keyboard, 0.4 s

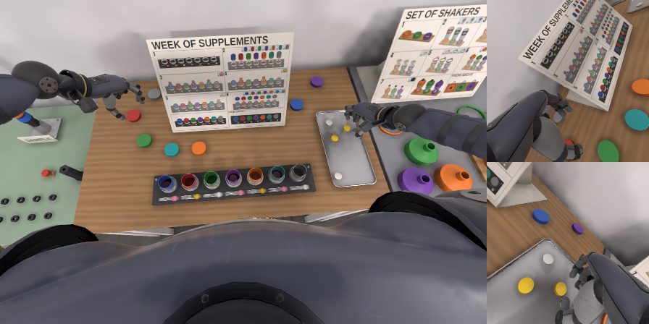R 389 646 393, 0 100 0, -27 0 96, 22, tips 16 21 106, 17 73 108, 6 44 74, -10 40 66, -21 39 60. L -345 522 382, 0 100 0, -57 0 -82, 58, tips 15 -10 124, 24 -83 126, 6 -83 125, -10 -40 66, -21 -39 60. Base. Head -6 69. Camera 674, 0 93 36, 100 0 0

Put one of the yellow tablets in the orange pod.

R> a1 f18 w1 x6 thumb 1 4 0 index 1 -5 0 L> x1
